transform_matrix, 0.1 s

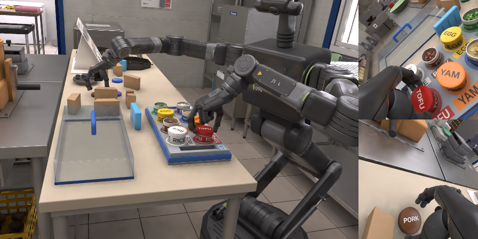R 556 -569 35, 0 0 -100, 61 -79 0, 66, tips 15 6 124, 23 87 125, 7 87 125, -10 40 66, -22 39 60. L 458 60 75, 1 0 -100, -89 46 -1, 49, tips 16 -14 124, 25 -78 125, 5 -78 125, -10 -43 56, -22 -42 51. Base. Camera 1064 730 457, -56 -74 -37, -82 57 8
right matrix: 0.789 0.614 -0.002 0.556 0.614 -0.789 0.001 -0.569 -0.001 -0.002 -1.000 0.035; gripper: 0.066; thumb: 0.015 0.006 0.124; index: 0.023 0.087 0.125; middle: 0.007 0.087 0.125; ring: -0.010 0.040 0.066; little: -0.022 0.039 0.060
left matrix: -0.459 -0.888 0.010 0.458 -0.888 0.459 -0.002 0.060 -0.003 -0.009 -1.000 0.075; gripper: 0.049; thumb: 0.016 -0.014 0.124; index: 0.025 -0.078 0.125; middle: 0.005 -0.078 0.125; ring: -0.010 -0.043 0.056; little: -0.022 -0.042 0.051
base: 0.000 0.000 0.000

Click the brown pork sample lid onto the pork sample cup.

right matrix: 0.789 0.614 -0.001 0.555 0.614 -0.789 0.000 -0.570 -0.001 -0.001 -1.000 0.017; thumb: 0.015 0.007 0.124; index: 0.023 0.087 0.126; middle: 0.007 0.088 0.125; little: -0.021 0.039 0.060
left matrix: -0.459 -0.888 0.003 0.458 -0.888 0.459 0.001 0.060 -0.003 -0.002 -1.000 0.065; gripper: 0.034; thumb: 0.019 -0.055 0.112; index: 0.022 -0.057 0.121; middle: 0.005 -0.058 0.119; ring: -0.010 -0.043 0.055; little: -0.021 -0.041 0.052
